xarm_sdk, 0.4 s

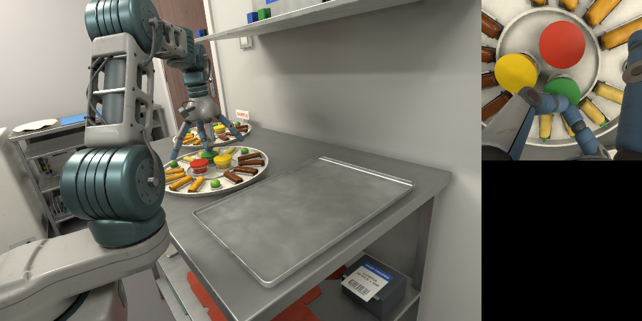R 520 260 61, 0 0 -100, 16 99 0, 0, tips 0 -1 152, 109 0 150, 0 13 153, -109 0 150. Base. Camera 187 -472 320, 48 80 -37, 82 -56 -14
arm.set_servo_cartesian([520.0, 260.3, 60.6, 179.8, 0.0, 171.0])
arm.set_gripper_position(0)
arm.move_thumb(0.0, -1.4, 152.4)
arm.move_index(109.4, 0.0, 149.7)
arm.move_middle(0.0, 12.8, 152.6)
arm.move_ring(-108.9, 0.0, 150.0)
base.move(0.0, 0.0, 0.0)

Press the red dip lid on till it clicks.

arm.set_servo_cartesian([503.8, 248.6, 72.4, 179.9, 0.0, 171.0])
arm.set_gripper_position(19)
arm.move_thumb(0.0, -5.4, 157.4)
arm.move_index(124.4, 0.0, 137.7)
arm.move_middle(0.0, 16.4, 157.4)
arm.move_ring(-123.9, 0.0, 138.0)
